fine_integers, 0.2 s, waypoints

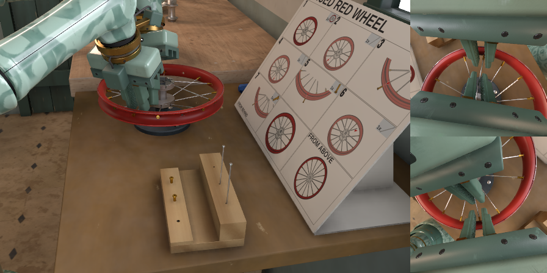R 536 131 82, 4 34 -94, 99 -11 0, 14. L 542 168 78, 17 -44 -88, -95 16 -26, 10. Base. Camera 806 -489 406, -19 84 -50, 97 24 3
53636,13100,8188,-21512,-19160,-3829,1387,54229,16846,7816,18188,-22762,6907,1031,0,0,0

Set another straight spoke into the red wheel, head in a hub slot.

53754,12116,10520,-21436,-19288,-3906,2187,54130,16802,7984,18682,-21038,4215,1331,-2,-4,-1
